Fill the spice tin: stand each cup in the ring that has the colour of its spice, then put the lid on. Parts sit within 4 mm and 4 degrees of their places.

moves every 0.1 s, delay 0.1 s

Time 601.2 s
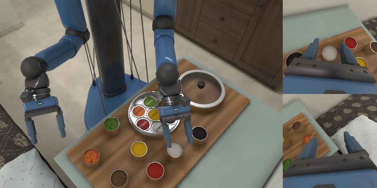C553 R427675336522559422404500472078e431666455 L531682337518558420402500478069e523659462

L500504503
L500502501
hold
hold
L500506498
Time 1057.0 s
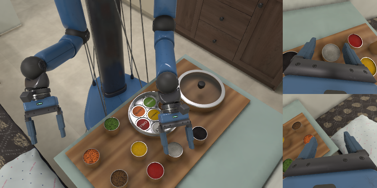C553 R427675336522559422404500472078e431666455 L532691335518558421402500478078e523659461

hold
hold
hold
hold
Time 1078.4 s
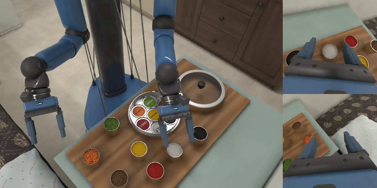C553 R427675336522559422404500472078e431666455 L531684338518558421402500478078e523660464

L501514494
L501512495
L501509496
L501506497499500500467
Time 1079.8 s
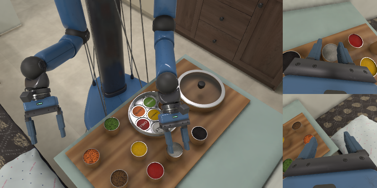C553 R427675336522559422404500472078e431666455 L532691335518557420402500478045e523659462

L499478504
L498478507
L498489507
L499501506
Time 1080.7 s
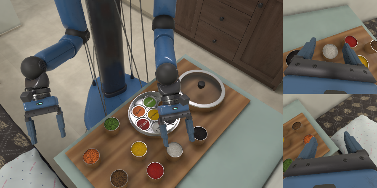C553 R427675336522559422404500472078e431666455 L531683338518557420402500478078e523660464

L501512495
L502514493
L501513494
L501509496
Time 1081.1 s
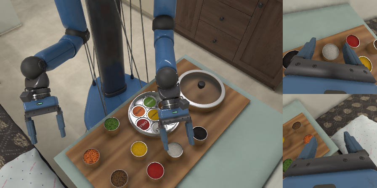C553 R427675336522559422404500472078e431666455 L532688336518557420402500478078e523659463

L500506498500500500467
L500503499
L500502499
hold
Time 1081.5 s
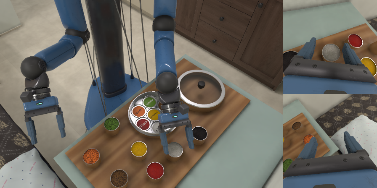C553 R427675336522559422404500472078e431666455 L532691335518557420403500478077e523659461

hold
hold
hold
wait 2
L500492500
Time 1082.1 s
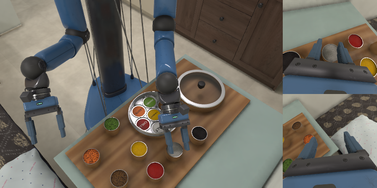C553 R427675336522559422404500472078e431666455 L532691334518557420403500478045e523659461

L500484501500500500533
L499478504
L498478508
L498489508
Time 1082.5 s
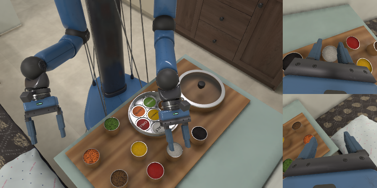C553 R427675336522559422404500472078e431666455 L532685335518557420403500478045e523659462

L499501506
L500504503
L500502501
hold
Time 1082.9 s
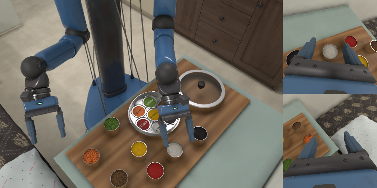C553 R427675336522559422404500472078e431666455 L531683338518557420402500478078e523660464

hold
L501506497
L501512495
L501514494
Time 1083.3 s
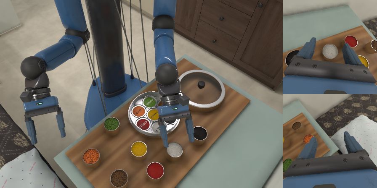C553 R427675336522559422404500472078e431666455 L531685337518557420403500478078e523660464

L501513494
L501509496
L501505498500500500467
L500503499
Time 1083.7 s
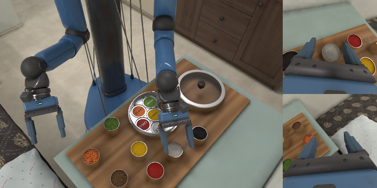C553 R427675336522559422404500472078e431666455 L532690335518557420403500478078e523659462

L500502499
hold
hold
hold
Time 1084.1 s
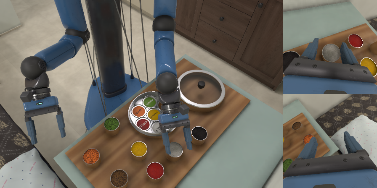C553 R427675336522559422404500472078e431666455 L532691334518557420403500478057e523659461

hold
hold
hold
L500492500
L500484501500500500533
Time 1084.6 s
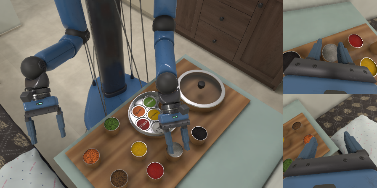C553 R427675336522559422404500472078e431666455 L532691335518558420403500478045e523659461

L499478504
L498478508
L498489508
L499501506
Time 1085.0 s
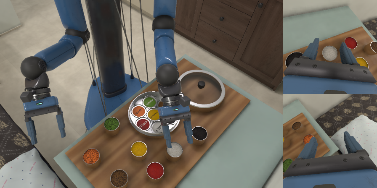C553 R427675336522559422404500472078e431666455 L531682337518557420402500478069e523659462

L500505503
L500502501
hold
hold
L500506498
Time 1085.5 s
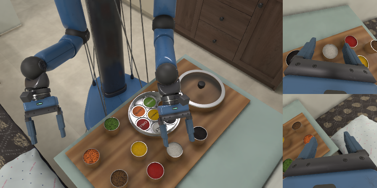C553 R427675336522559422404500472078e431666455 L531683338518557420403500478078e523660464

L501513495
L502514493
L501512494
L501509496
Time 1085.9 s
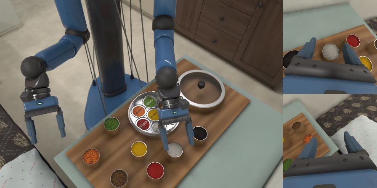C553 R427675336522559422404500472078e431666455 L532688336518557420403500478078e523659463

L500506497500500501467
L500503498
L500502499
hold
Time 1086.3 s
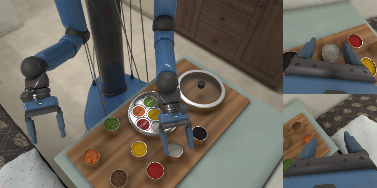C553 R427675336522559422404500472078e431666455 L532691334518558420403500478078e523659461

hold
hold
hold
hold
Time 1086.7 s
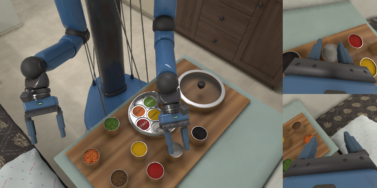C553 R427675336522559422404500472078e431666455 L532691334518558420403500478045e523659461

hold
L500492501
L500484501500500500533
L499478504
L499478507
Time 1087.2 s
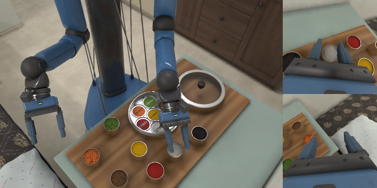C553 R427675336522559422404500472078e431666455 L532688335518558420403500478045e523659461

L499489508
L499501506
L499504504
hold
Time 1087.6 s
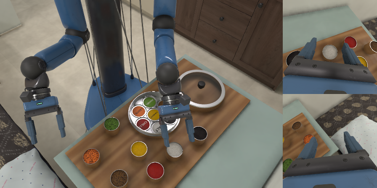C553 R427675336522559422404500472078e431666455 L531683338518558420403500478078e523660464

hold
hold
L501507497
L501513494
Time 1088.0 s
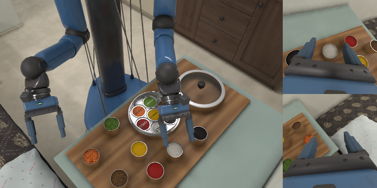C553 R427675336522559422404500472078e431666455 L531684338518558420403500478078e523660464

L501514493
L501512494
L501509496
L500505498500500500467
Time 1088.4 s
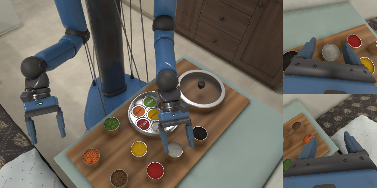C553 R427675336522559422404500472078e431666455 L532690335518558420403500478078e523659462

L500503499
L500502499
hold
hold
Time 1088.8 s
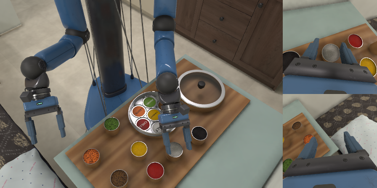C553 R427675336522559422404500472078e431666455 L532691334518558420403500478054e523659461

hold
hold
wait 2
L500492500
L500484501500500500533
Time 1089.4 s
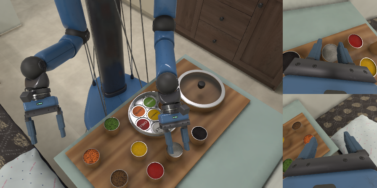C553 R427675336522559422404500472078e431666455 L532691334518558420403500478045e523659461

L499478504
L498478508
L498489508
L499501506
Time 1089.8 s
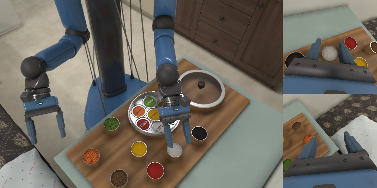C553 R427675336522559422404500472078e431666455 L531682337518558420403500478059e523659462

L500504504
hold
L500501500
hold
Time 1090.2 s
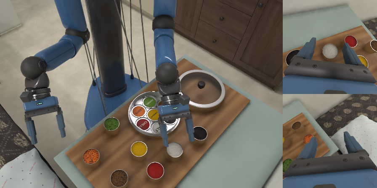C553 R427675336522559422404500472078e431666455 L531683338518558420403500478078e523660464

L500501500
L501506497
L501512495
L501513494
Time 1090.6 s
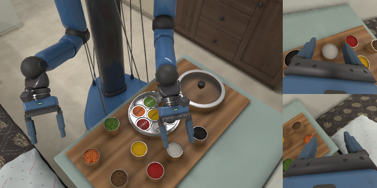C553 R427675336522559422404500472078e431666455 L531685337518558420403500478078e523660464

L501512494
L501509495
L501506497500500500467
L500503499
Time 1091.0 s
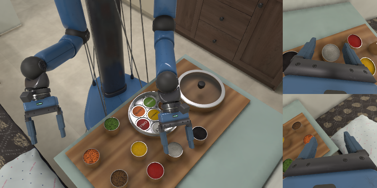C553 R427675336522559422404500472078e431666455 L532690335518558420403500478078e523659461

L500502500
hold
L500500500
hold
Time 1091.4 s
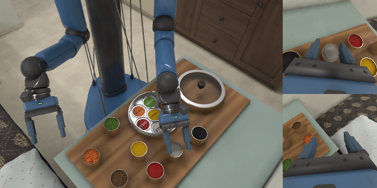C553 R427675336522559422404500472078e431666455 L532691334518558420403500478048e523659461

hold
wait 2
L500492500
L500483501500500500533
L499478504
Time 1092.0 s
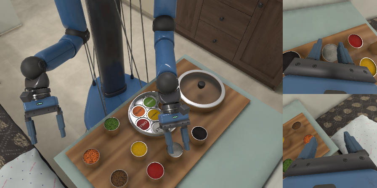C553 R427675336522559422404500472078e431666455 L532690334518558420403500478045e523659461

L498479508
L499489508
L499501506
L500504503
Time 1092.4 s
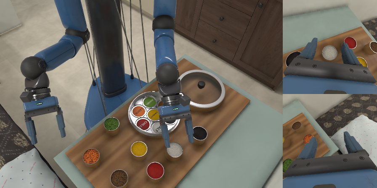C553 R427675336522559422404500472078e431666455 L531682337518558420403500478077e523659463

L500502501
hold
hold
L500506498
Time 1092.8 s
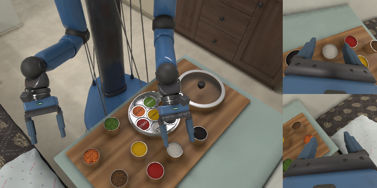C553 R427675336522559422404500472078e431666455 L531683338518558420403500478078e523660464

L501512495
L501514494
L501513494
L501509496
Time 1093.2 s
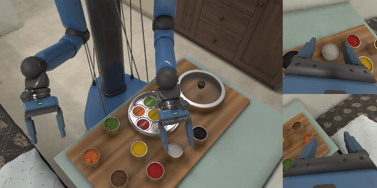C553 R427675336522559422404500472078e431666455 L532689336518558421403500478078e523659463

L501505498500500500467
L500503499
L500502499
hold
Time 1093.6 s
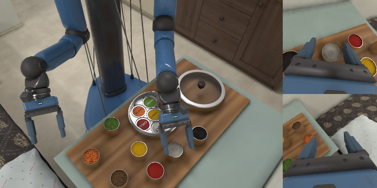C553 R427675336522559422404500472078e431666455 L532691335518558421403500478078e523659461

L500500500
hold
hold
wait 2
L500492500
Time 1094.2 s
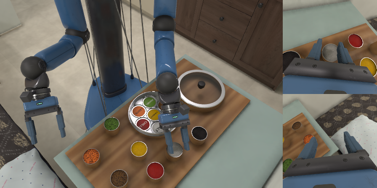C553 R427675336522559422404500472078e431666455 L532691335518558421403500478045e523659461

L500484501500500500533
L499478504
L498478508
L498489508
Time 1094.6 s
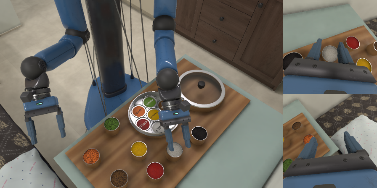C553 R427675336522559422404500472078e431666455 L532685335518558421403500478054e523659462

L499501506
L500504503
hold
hold
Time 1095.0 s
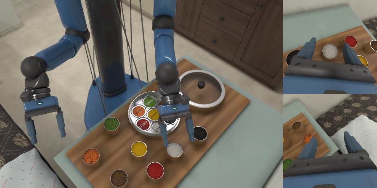C553 R427675336522559422404500472078e431666455 L531683338518558421403500478078e523660464

hold
L501506498
L501513495
L501514493
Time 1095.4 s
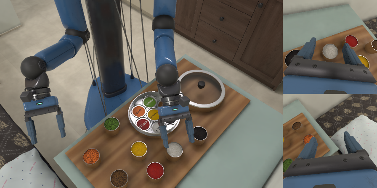C553 R427675336522559422404500472078e431666455 L531685337518558421403500478078e523660464

L501512494
L501509496
L500506498500500500467
L500503499
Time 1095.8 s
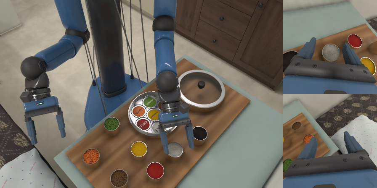C553 R427675336522559422404500472078e431666455 L532690335518558421403500478078e523659462

L500502499
hold
hold
hold
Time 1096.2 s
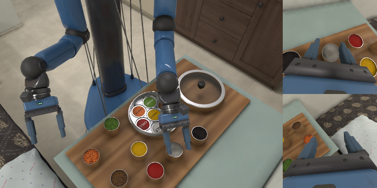C553 R427675336522559422404500472078e431666455 L532691334518558421403500478050e523659461

hold
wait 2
L500492501
L500484501500500500533
L499479504
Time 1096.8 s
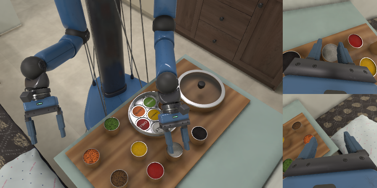C553 R427675336522559422404500472078e431666455 L532690335518558421403500478045e523659461

L498478507
L498489508
L499501507
hold
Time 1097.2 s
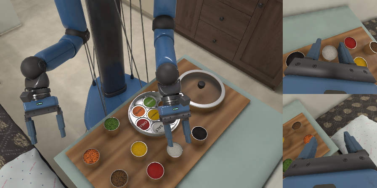C553 R427675336522559422404500472078e431666455 L531682337518558421403500478057e523659463

L500502501
hold
hold
hold
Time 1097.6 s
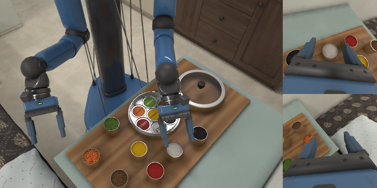C553 R427675336522559422404500472078e431666455 L531684338518558421403500478078e523660464

hold
L501506497
L502512494
L502514493
L501512494
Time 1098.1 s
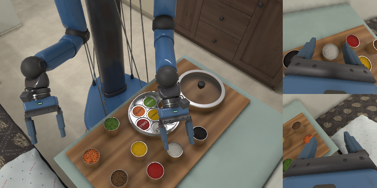C553 R427675336522559422404500472078e431666455 L532687336518558421403500478078e523659463

L500509496
L500506498499500500467
L500503499
L500502499
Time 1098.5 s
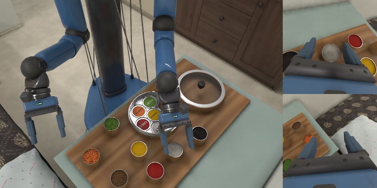C553 R427675336522559422404500472078e431666455 L532691335518557420403500478078e523659461

hold
hold
hold
hold
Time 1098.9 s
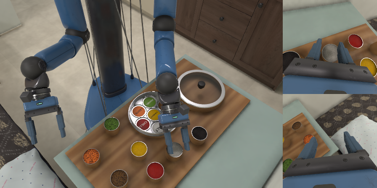C553 R427675336522559422404500472078e431666455 L532691334518557420403500478045e523659461

hold
hold
L500492501
L500484501500500500533
L499478504
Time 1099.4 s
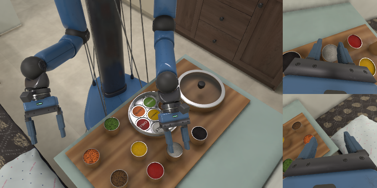C553 R427675336522559422404500472078e431666455 L532689335518557420403500478045e523659461

L498478507
L498489508
L499501507
hold
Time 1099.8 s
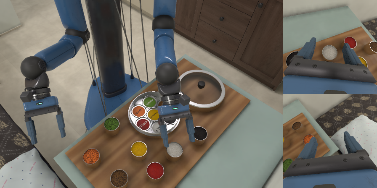C553 R427675336522559422404500472078e431666455 L531683337518557420403500478078e523659463

L500502501
hold
hold
L501506497
L501512494
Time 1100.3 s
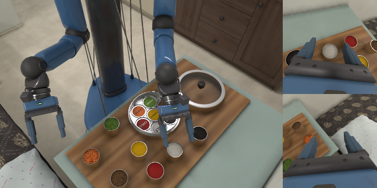C553 R427675336522559422404500472078e431666455 L531684338518557420403500478078e523660464

L501514494
L501512495
L501509496
L501506497500500500467
